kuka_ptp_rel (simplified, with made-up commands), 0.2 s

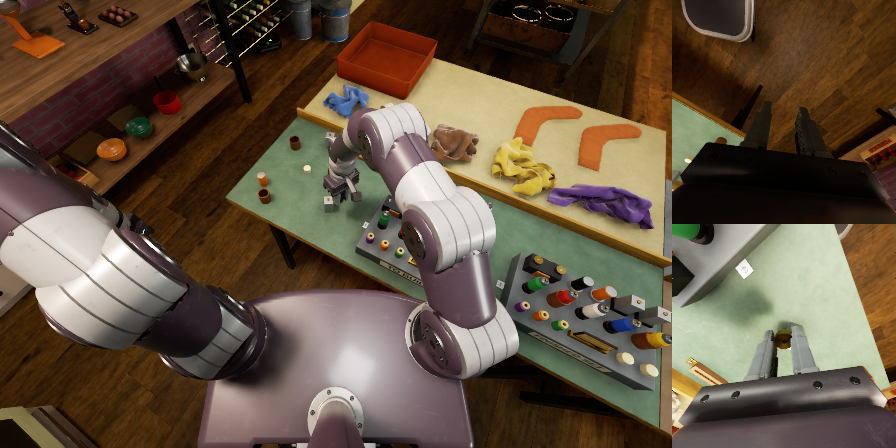R joints -22 50 25 72 2 33 -16, 495 -12 113, 1 2 -100, -59 81 1, 22. L joints 52 12 33 106 0 29 -52, 265 453 227, 0 0 -100, 0 100 0, 34. Torso joints 806. Base. Head 0 62. Camera 7 2 863, 47 0 -88, 0 -100 0

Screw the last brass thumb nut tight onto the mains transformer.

R: PTP_REL {A1 5.45, A2 -3.94, A3 1.62, A4 3.91, A5 0.19, A6 -1.55, A7 -12.59}
R: GRIP(0.4)
